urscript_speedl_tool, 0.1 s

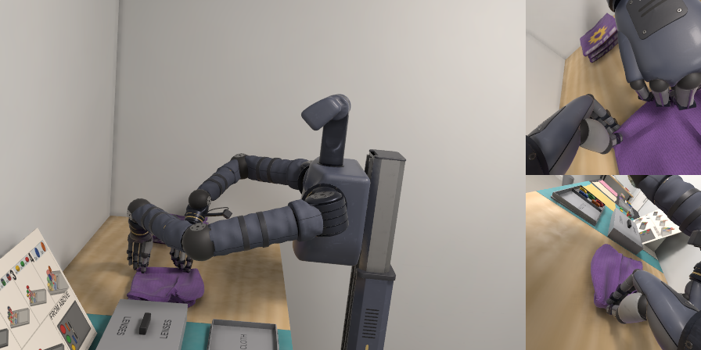R -167 697 1768, -1 100 -5, -23 -5 -97, 0, tips 12 39 125, 18 51 126, 4 51 126, -13 47 122, -27 49 109. L -303 706 1762, 1 99 -11, 10 -11 -99, 1, tips 14 -32 125, 19 -48 125, 3 -48 126, -12 -47 122, -28 -49 109. Base. Camera 1536, 2 21 98, 100 -9 0

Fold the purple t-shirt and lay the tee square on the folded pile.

speedl(in_tool([-0.003, 0.008, -0.060, 0.17, 0.00, 0.01]), a=5) # right
rq_move(255) # right
set_thumb([0.000, 0.000, 0.000]) # right
set_index([0.000, 0.000, 0.000]) # right
set_middle([0.000, 0.000, 0.000]) # right
set_ring([0.000, 0.000, 0.000]) # right
set_little([0.000, 0.000, 0.000]) # right
speedl(in_tool([0.000, 0.013, -0.068, 0.00, 0.00, 0.00]), a=5) # left
rq_move(255) # left
set_thumb([0.000, 0.000, 0.000]) # left
set_index([0.000, 0.000, 0.000]) # left
set_middle([0.000, 0.000, 0.000]) # left
set_ring([0.000, 0.000, 0.000]) # left
set_little([0.000, 0.000, 0.000]) # left
set_base([0.000, 0.000, 0.00])
